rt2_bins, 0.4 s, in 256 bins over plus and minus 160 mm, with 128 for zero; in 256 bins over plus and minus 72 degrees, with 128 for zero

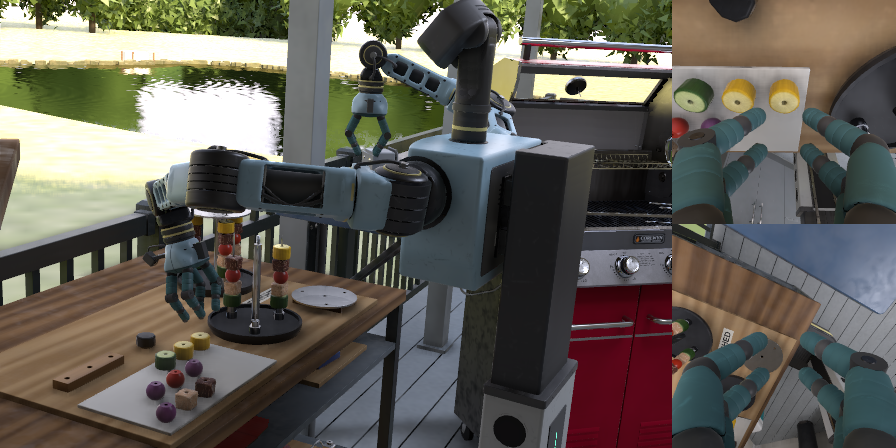R 442 -373 338, -1 0 -100, -88 -48 0, 27, tips 19 -22 131, 19 22 131, -19 22 131, -19 -22 131. L 468 214 95, -34 -3 -94, 8 -100 0, 30, tips 19 23 131, 19 -23 131, -19 -23 131, -19 24 131. Base. Camera -467 1403 639, 47 -85 -24, -87 -50 6

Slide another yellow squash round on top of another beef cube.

0 128 128 128 128 128 128 193 128 128 128 128 128 128 128 128 128 128 128 128 128 128 100 128 128 128 190 128 126 128 128 130 128 128 130 128 128 126 128 128 128 128
